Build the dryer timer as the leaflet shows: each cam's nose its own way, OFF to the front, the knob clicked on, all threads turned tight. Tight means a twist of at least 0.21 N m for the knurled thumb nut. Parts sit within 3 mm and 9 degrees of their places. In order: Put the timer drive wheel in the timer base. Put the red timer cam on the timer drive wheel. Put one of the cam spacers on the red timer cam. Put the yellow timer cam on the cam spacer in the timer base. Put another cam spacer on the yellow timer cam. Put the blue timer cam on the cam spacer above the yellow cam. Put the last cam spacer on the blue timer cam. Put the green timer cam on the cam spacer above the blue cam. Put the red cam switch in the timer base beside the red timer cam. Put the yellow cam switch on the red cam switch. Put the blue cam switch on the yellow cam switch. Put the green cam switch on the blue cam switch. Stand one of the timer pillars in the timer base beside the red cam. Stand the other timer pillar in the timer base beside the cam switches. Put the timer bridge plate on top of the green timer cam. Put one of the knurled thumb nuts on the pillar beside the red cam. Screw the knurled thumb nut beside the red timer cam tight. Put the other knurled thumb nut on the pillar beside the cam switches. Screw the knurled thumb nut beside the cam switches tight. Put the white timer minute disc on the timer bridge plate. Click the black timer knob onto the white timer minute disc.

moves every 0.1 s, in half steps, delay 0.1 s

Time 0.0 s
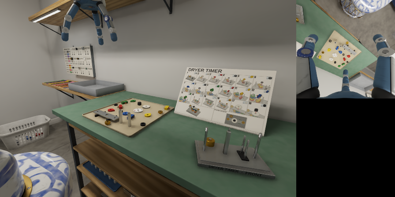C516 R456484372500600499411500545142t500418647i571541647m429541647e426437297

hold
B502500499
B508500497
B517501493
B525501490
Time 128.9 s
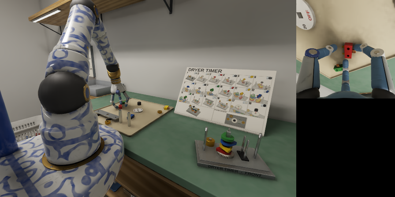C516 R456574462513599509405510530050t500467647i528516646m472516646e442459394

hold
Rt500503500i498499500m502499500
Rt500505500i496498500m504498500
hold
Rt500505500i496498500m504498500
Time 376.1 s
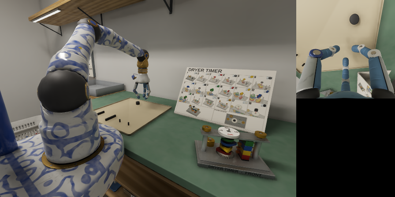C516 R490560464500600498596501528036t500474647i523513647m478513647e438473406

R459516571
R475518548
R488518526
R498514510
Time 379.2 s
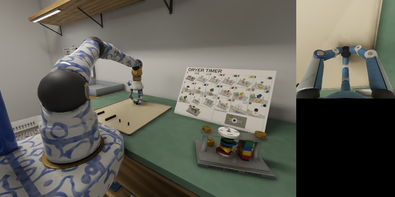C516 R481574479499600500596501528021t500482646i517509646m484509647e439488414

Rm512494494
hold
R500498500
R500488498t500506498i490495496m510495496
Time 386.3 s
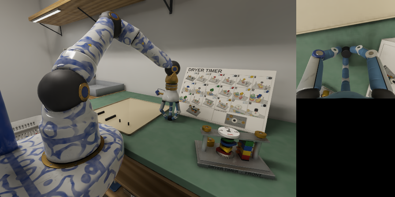C516 R529575418500600500596500528024t500481646i518510647m482510647e463468401

Rt500501500i498499499m502499499
Rt500503498i493496497m507496497
Rt500505497i489493495m512493495
Rt500507496i488493494m512493494
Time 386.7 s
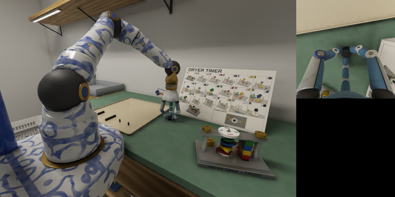C516 R529575418500600500596500528022t500483646i518509646m483509646e463468401

Ri488495495
Rm511495495
Rt500507497
Ri489495495
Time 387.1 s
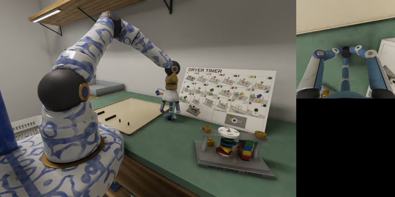C516 R529575418500600500596500528021t500483646i517509646m483509646e463468401

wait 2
R502490500t500505498i491496496m509496496
R502476498i492497497m508497497
R506454486t500504498
R513434468i493498497m507497497e494470474
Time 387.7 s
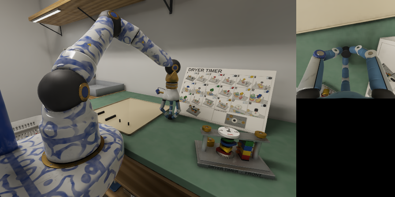C516 R530572418500600500596500528022t500483646i517509646m483509646e462467400

R527434440t500503499e503468468
R541448413e521468464
R550462395m507497497e533472461
R552468387i494498498e541478461
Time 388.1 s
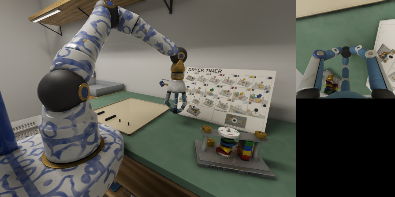C516 R535559406500600500596500528022t500482646i517510646m483509646e464460393

R552470387m506498498e543484461
R552470385e545488463
R552472385
R550472389
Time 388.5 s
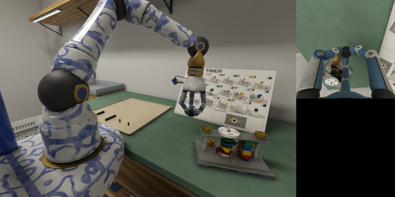C516 R547552381500600500596500528022t500482646i517510646m483509647e473455384

R550470389
R550472393
R542478409e544508473
R531484431
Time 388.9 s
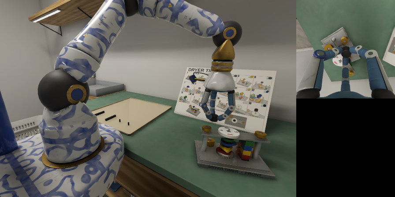C516 R558546356499600500596501528022t500482646i517510646m483510647e485454375

R519494458
R512506478
R504510492
R500506498
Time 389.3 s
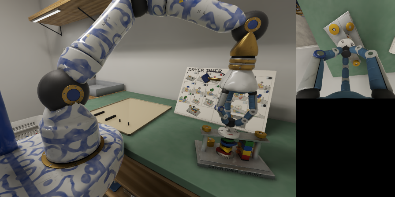C516 R563545346499600500596501528022t500482646i517510646m483510647e491456372

R500502500
hold
hold
hold
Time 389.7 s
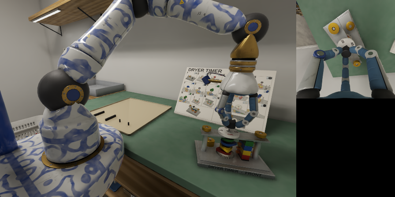C516 R563546345499600500596501528022t500482646i517510646m483510647e491457372

hold
R498504500
R498508500
R500508502
R500508502
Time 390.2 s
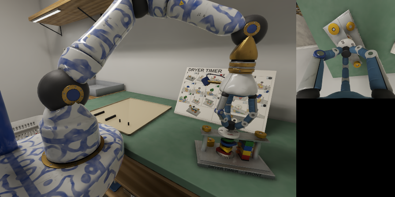C516 R563547345499600500596501528022t500482646i517510646m483510647e491457372

R500510500m507498497
R500508500500500498500
R500504500
hold
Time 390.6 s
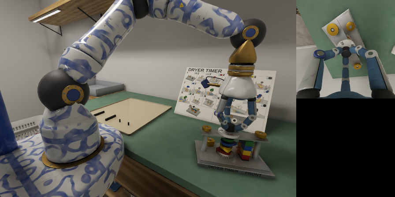C516 R563549345500600500596500528022t500483646i517510646m483510646e491457372

hold
Rt500505498i491495496m510496496
Rt500514493i480489488m521489488
Rt500524486i468483477m532483476
R500502500t500527483i465481472m535481471
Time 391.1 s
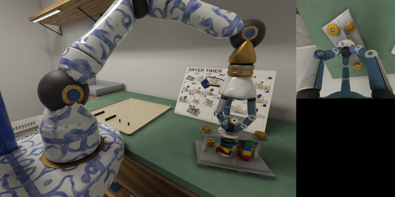C516 R563549345500600500596500528021t500483646i517509646m484509646e491457372

R500506500i465482473
R500512500m534480472
R500518500
R500526500
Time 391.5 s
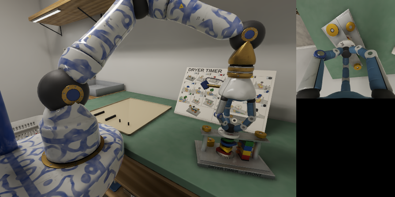C516 R563550345500600500596500528019t500485645i517509645m485510645e492457372

R502530500
R502534500
R502534500
R502534500
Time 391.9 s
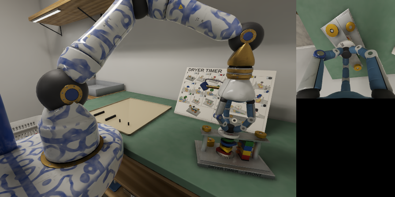C516 R563550345501600500596499528019t500485644i517509645m485510645e492457372

hold
Ri466481475m533480475
R502532500
R502522500
R502512500
R500504500
R500496500
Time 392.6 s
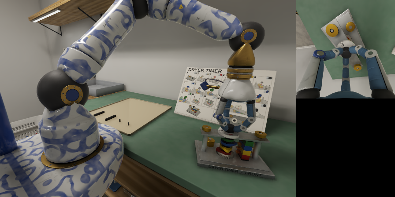C516 R563550346501600500596499528019t500485644i517508645m485510645e492457372

R500494498
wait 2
Rt500520489i473485482m527484482
Rt500507497i490495495m510494495
Rt500499500i500501500m499500500
Ri501501500m499501500
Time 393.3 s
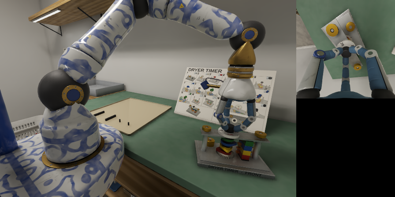C516 R563550346500600500596500528021t500483645i518509646m484510646e491457372

R500498500t500499500i501500500m499501500
Rt500498499i501500499m499501499
Rt500497499i501501499m498501499
Ri501501499
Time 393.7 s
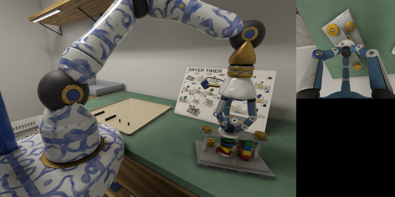C516 R563549345500600500596500528025t500481645i520510646m482511646e491457372

Rt500499500i501501500
Rt500498501i501501501m498501501
Rt500497502i501502501m498501501
Rt500497502
Rt500497501
Rm499500501
hold
R500498500e496510500
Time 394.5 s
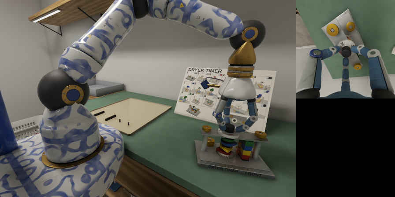C516 R563549345500600500596500528034t500475646i521512646m479513647e491457372

R500486500e492506498
R500470500e490494494
R500442500
R496418500
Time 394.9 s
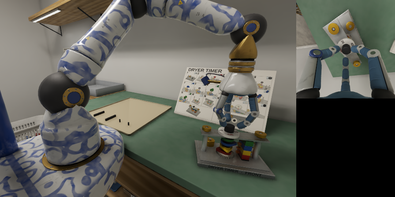C516 R563542346500600500596500528034t500475646i521512646m478512647e489456370

R484402496
R472402494t500497500i503502500m497502499
R464420495t500491500i508505500m492504499e456472483
R462446495t500486500i512507500m488507500
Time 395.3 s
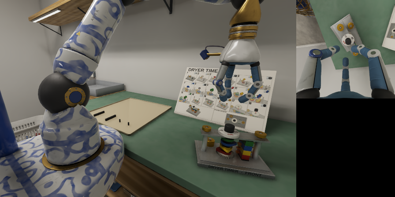C516 R559524345501600500596499528037t500473646i523513646m477513646e482450366

R472468496t500485500i513508500m487508500
R482482496
R492492498
R496496498t500499500m498501500
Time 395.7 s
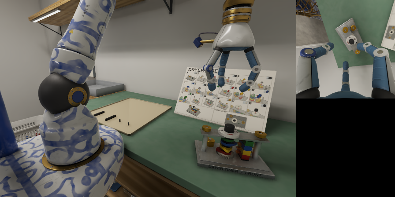C516 R553517344501600500596499528068t500457646i536521646m464521646e475446364

hold
hold
hold
hold
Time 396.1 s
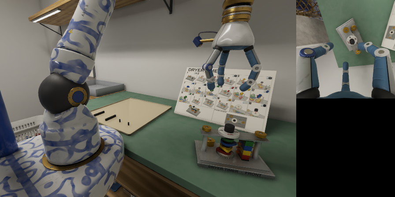C516 R553517344500600500596500528070t500457646i537522646m463521646e474446363

hold
hold
hold
hold
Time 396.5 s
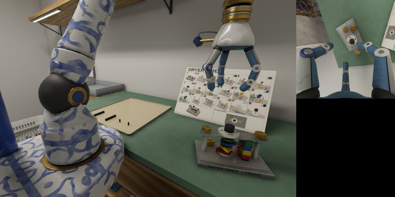C516 R553517344500600500596500528070t500457646i537522646m463521646e474446363

done
